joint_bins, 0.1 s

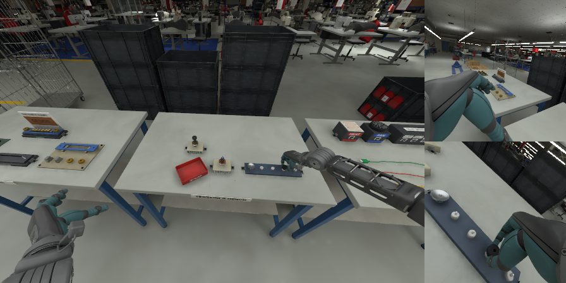R joints 42 81 -60 90 68 -37 24, 541 -545 42, 0 0 -100, 99 -11 0, 13, tips 14 27 124, 15 66 125, 7 44 66, -10 42 59. L joints 14 21 -12 143 -15 -95 78, 509 258 291, 71 -19 -68, -51 -81 -30, 96, tips 15 12 123, 21 -106 124, 4 -106 125, -13 -107 122. Torso joints 372. Base. Head -19 45. Camera 237 -26 689, 67 -23 -71, -32 -95 0

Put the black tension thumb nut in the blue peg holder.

128 128 128 129 128 127 128 43 128 126 128 128 130 128 128 128 128 128 128 128 128 128 128 128 128 128 128 255 128 128 128 128 128 128 128 128 128 128 128 128 128 128 128 128 128 128
